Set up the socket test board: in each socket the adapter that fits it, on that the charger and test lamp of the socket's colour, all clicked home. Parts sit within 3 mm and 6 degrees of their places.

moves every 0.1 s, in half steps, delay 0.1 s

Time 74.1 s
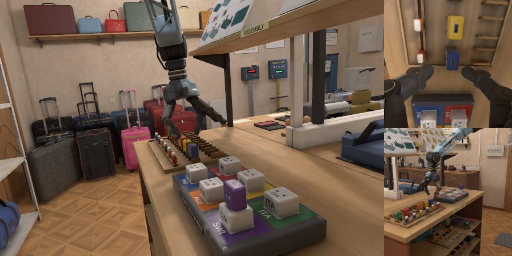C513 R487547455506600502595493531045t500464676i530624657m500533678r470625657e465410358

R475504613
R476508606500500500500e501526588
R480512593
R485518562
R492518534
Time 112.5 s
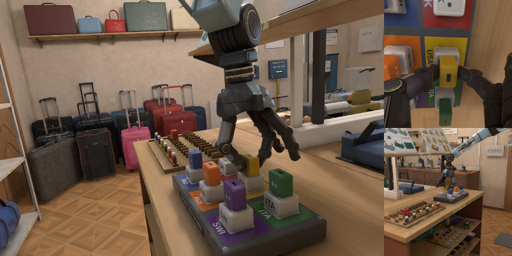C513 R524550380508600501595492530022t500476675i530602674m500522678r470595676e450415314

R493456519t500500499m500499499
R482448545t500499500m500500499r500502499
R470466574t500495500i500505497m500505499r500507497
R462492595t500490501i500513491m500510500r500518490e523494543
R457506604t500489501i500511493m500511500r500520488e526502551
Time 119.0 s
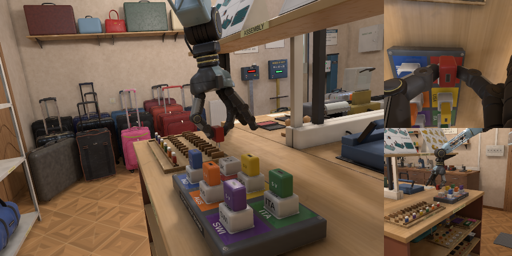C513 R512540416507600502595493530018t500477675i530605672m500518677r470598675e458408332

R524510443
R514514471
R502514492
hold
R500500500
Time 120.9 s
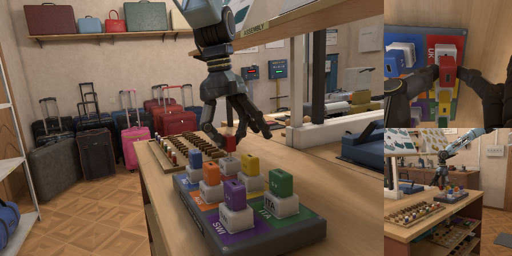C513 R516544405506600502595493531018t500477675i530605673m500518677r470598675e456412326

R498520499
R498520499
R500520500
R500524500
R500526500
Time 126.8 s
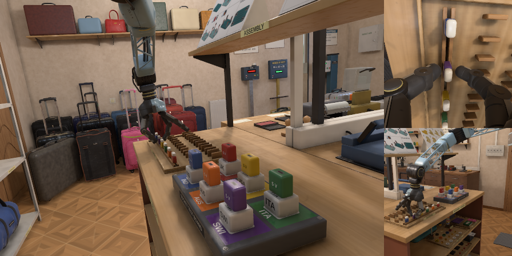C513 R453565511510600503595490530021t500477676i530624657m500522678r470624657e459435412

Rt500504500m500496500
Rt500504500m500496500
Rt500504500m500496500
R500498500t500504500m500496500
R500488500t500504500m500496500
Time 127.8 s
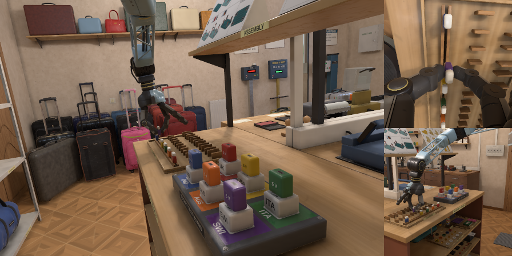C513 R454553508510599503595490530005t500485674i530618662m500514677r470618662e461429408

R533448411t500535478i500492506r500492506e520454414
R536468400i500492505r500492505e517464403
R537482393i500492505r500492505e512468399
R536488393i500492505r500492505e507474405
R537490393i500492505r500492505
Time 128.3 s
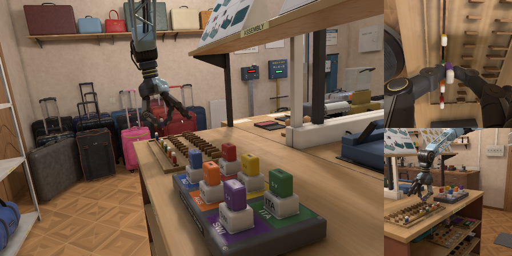C513 R462543484510599504595489530005t500486674i530606670m500514677r470606670e466417385

R536492395i500493504r500492504e499474403
R537490393e494476403
R537490393
R536488395i500498501r500496501e486472411
R536492395e483476413
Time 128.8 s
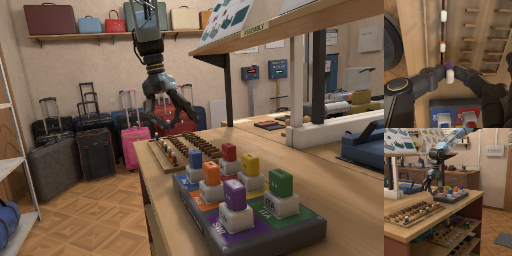C513 R472540457510599504595490530005t500486674i530599675m500514677r470597675e465409360

R537490393e478474409
R537488393e476470414
R537490393e473474420
R536490395e469476418
R536490395e467476419
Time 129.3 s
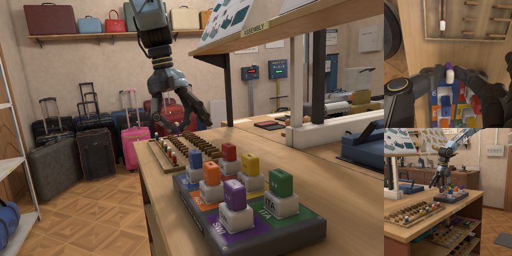C513 R481538429510599503595490530005t500486674i530598676m500514677r470594676e459402336

R537488393e465474427
R536492395e462478428
R536490395e463478435
R536488395e463478439
R537490393498500499500e460480437
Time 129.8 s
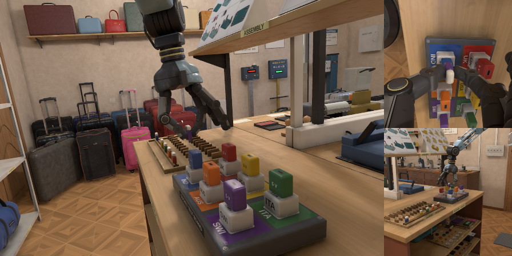C513 R491535401510599503595490530005t500486674i530598676m500514677r470594676e450396316

R536492395e460486442
R536488395e459488444
R536488395e461490449
R536490395e461494452
R537492393e461494454
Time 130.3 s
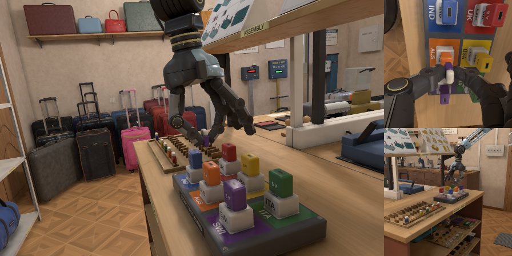C513 R500532374510599503595490531005t500486674i530598676m500514677r470594676e439392301

R536492395e463500457
R532502404e468510462
R529512419
R519524449
R510524476
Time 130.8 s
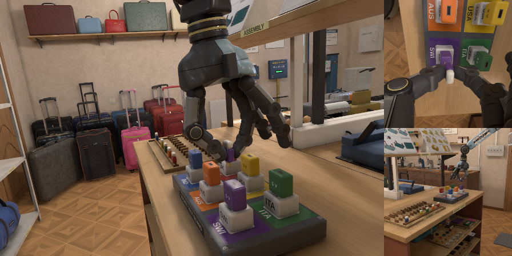C513 R509533349510599503595490530005t500486674i530598676m500514677r470594676e430394290

R503516495
hold
R499500502
hold
hold
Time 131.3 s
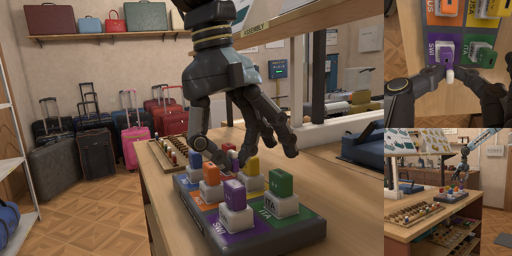C513 R509536348510599503595490530005t500486674i530598676m500514677r470594676e430396290

hold
hold
R497498501
hold
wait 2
R502504501
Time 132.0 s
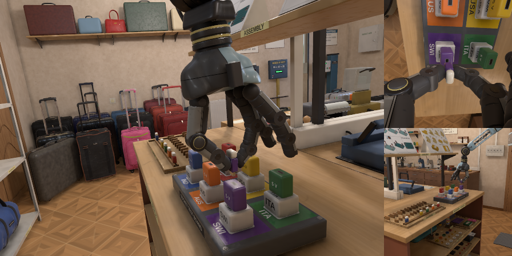C513 R509536348510599503595490530005t500486674i530598676m500514677r470594676e430396290

R502510501
R502516501
R500520500501500498500
R498522499
R499520497
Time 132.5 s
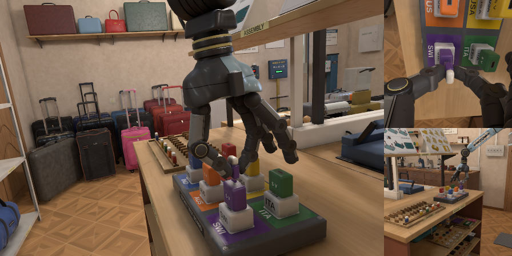C513 R509540348510599503595489530005t500486674i530598676m500514677r470594676e431398290

R500518500
R500524500
R500526500
R499530502
R499524502
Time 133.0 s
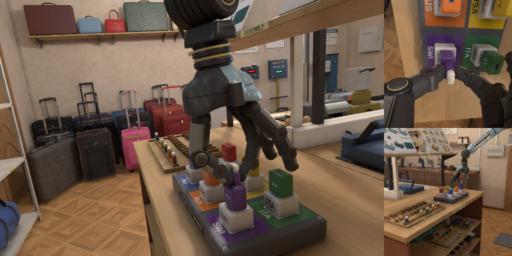C513 R509542348511599503595489530005t500486673i530598676m500514676r470594676e431401291

R499522502
R499514502
R499506502
R499504502
R499502502
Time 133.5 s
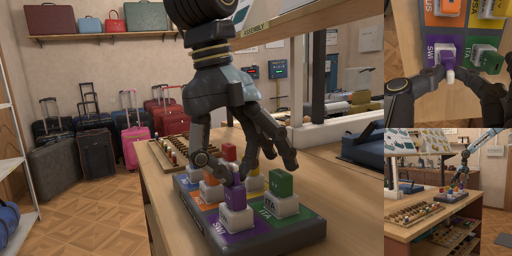C513 R509542348511599503595488530005t500486673i530598676m500514676r470594676e431400291

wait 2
Rt500519491m500469484
Rt500501500m500499500
R499492502t500499500m500500501
R497478505e494492495
R494460521t500500499m500499499e497476501
R485450544t500499500i500502499m500500499r500502499e501464507
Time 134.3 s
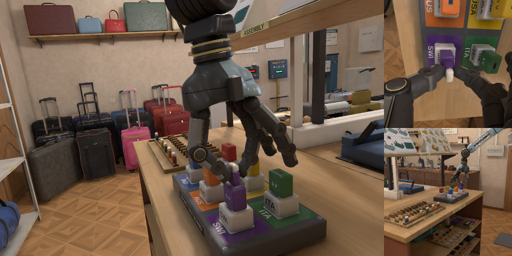C513 R509538349511599503595489530010t500483674i530598676m500517678r470594676e431398290

R473470572t500495500i500503498m500504499r500504498
R465500597t500489501i500515491m500510500r500514493
R463514607i500519488r500522488
R463516607t500492501m500507501r500520488e541510547
R461516606i500513490r500515490e539518546
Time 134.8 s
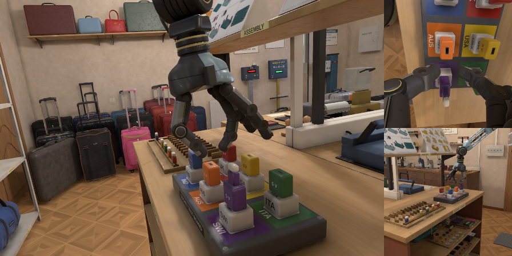C513 R502536370511599503595489530027t500474675i530613666m500525677r470611667e436394297

R461516606i500508493r500509492e541520552
R462516608i500506494r500506495e544518560
R462516608i500504497r500504497e543520562
R461516606e539526560
R462516604t500499500e538530563
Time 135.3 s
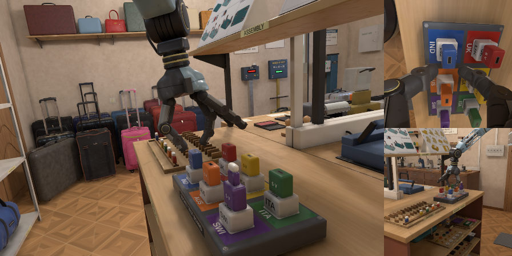C513 R492540398511599503595489530031t500472675i530624657m500526678r470625657e447398312

R461516606e539530571
R460516607r500502498e539526575
R462514608r500502498e536526576
R461516606e532536579
R461516606e530536584
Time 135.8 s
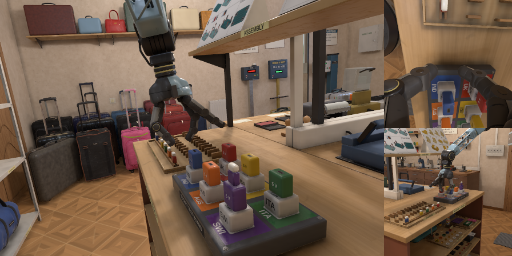C513 R482544425511599503595489530032t500471675i530625657m500526678r470623659e457405330

R461516606e528534588
R461516606r500503497e523532588
R464516605e520534590
R464526594e514542583
R471532581e510538574
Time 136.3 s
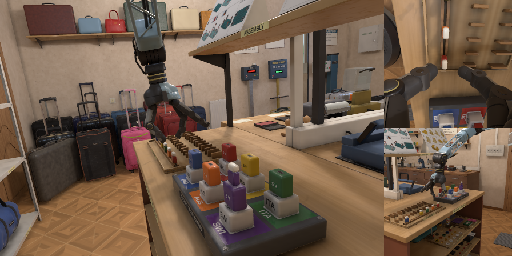C513 R472549453510599503595489530032t500471675i530625657m500527678r470622659e464414353

R481534551e505534549
R490526524
R497516505
R500506500502500501500
R500500500
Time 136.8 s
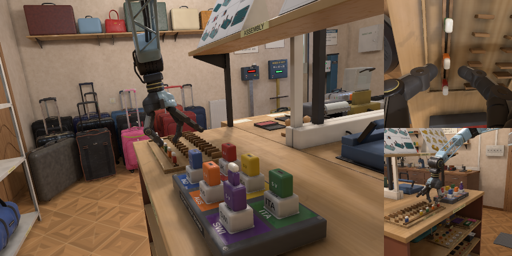C513 R469555462510599503595489530032t500471675i530625657m500527678r470622659e466422365

hold
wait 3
R501500498
hold
hold
hold
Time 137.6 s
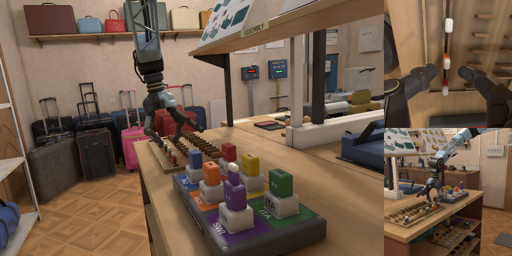C513 R469555462510599503595489530032t500471675i530625657m500527678r470622659e465422364

R500512500t500502500m500497500r500502498
R500526500t500504500m500495500
R499536502
R501540503t500504500m500495500e497532510
R499534502t500504500m500495500e497528505
R500526500m500495500e497522501
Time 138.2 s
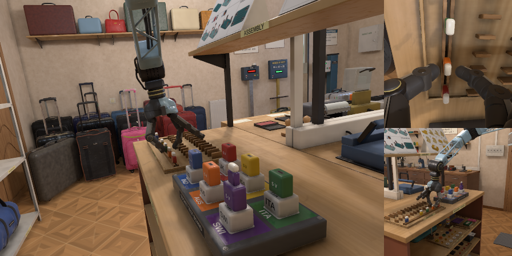C513 R469562462510599503595490530024t500475675i530625657m500522678r470621660e465426366

R500514500t500504501m500495500
Rt500504501m500495500
Rt500504500m500495500
Rt500505500m500495500
R500488500t500502500m500499500
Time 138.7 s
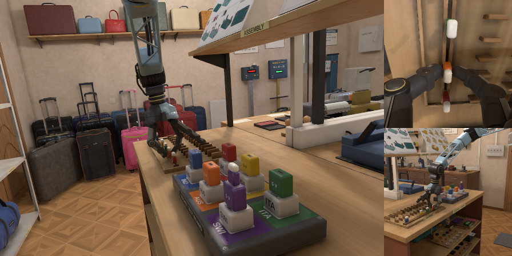C513 R469566462510599503595489530011t500480676i530625657m500514678r470621660e465429366

R501474498t500514494i500498502m500478489r500501499
R501448494t500528485i500495505m500458473r500498501
R504428488t500539476i500492506m500446457r500494504e503450477
R512418468t500537477i500492507m500447459r500493505e499440453
R521426444i500492506r500495504e495436435
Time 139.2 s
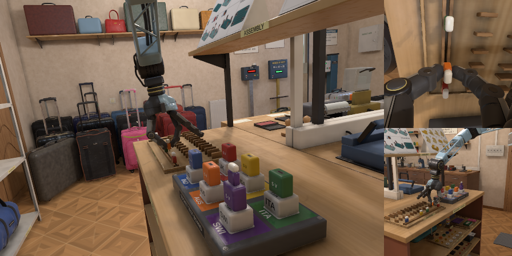C513 R469554461510599504595489530005t500484675i530618662m500512677r470613666e465419361

R531442419i500492506r500498501e489442423
R534458410t500536479i500492505
R537470404i500492505r500500499e479460416
R536478402i500492505e476470419
R536484400i500492505r500504497e473472420
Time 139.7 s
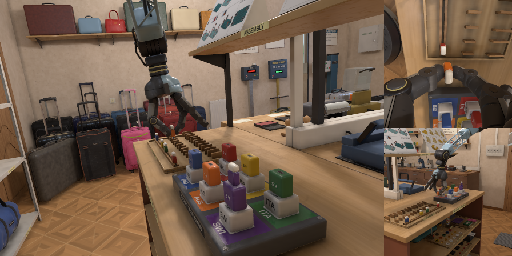C513 R477542441510599504595489530005t500484674i530608670m500512677r470604673e462408344

R536484400e470472425
R538482401e469470428
R536484400e466474429
R538482401e466472434
R536484400497500501500e466476438
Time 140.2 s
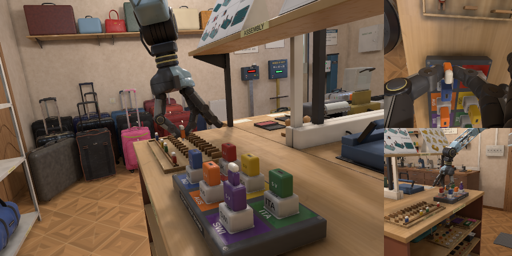C513 R487537413510599504595489530005t500484674i530600675m500512677r470602674e452399320

R536482400e463476439
R536484402e461478440
R536482402e460480442
R537486404
R534496410
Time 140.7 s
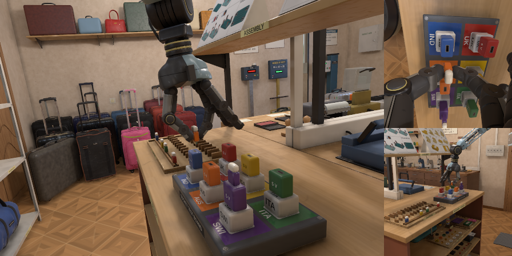C513 R495533389510599503595490531005t500484674i530600675m500512677r470602674e444394307

R529510423
R518518451
R506522479
R502516496e498514495
hold
